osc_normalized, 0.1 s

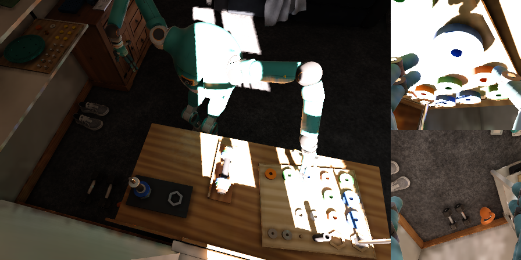R 225 -436 189, 0 -1 -100, 0 100 -1, 126, tips 0 -75 146, 12 74 147, -12 74 147. L 211 769 68, 13 45 -88, -98 18 -5, 88, tips 0 53 146, 12 -52 146, -12 -51 146. Base. Camera 799 519 1181, -37 -30 -88, -56 83 -4

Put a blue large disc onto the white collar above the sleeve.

[0.000, 0.000, 0.000, 0.000, 0.000, 0.000, -1.00, 0.000, 0.000, 0.000, 0.000, 0.000, 0.000, 0.000, 0.000, 0.000, 0.000, 0.000, 0.000, 0.000, 0.000, 0.000, -0.40, 0.000, 0.000, 0.000, 0.000, 0.000, 0.000, 0.000, 0.000, 0.000, 0.000, 0.000, 0.000]
